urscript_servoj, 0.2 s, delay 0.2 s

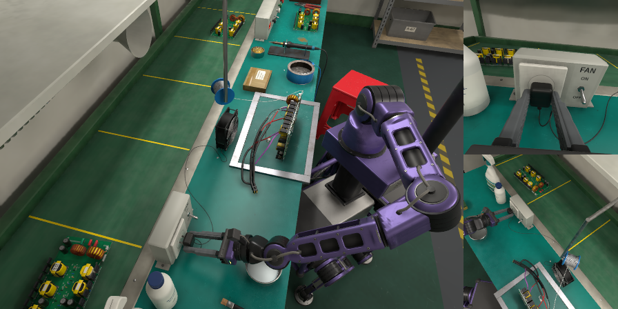R joints -63 83 -61 96 -46 18 -44, 661 18 62, 68 -67 -29, -70 -71 0, 35. Torso joints 43. Camera 749 384 840, -33 -57 -75, -87 50 1
servoj([-1.0937, 1.4447, -1.0674, 1.6782, -0.7943, 0.3141, -0.7602])
rq_move(144)
set_torso([0.043])

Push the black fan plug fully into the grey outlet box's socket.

servoj([-1.0661, 1.4513, -1.0713, 1.6572, -0.7990, 0.3053, -0.7640])
rq_move(255)
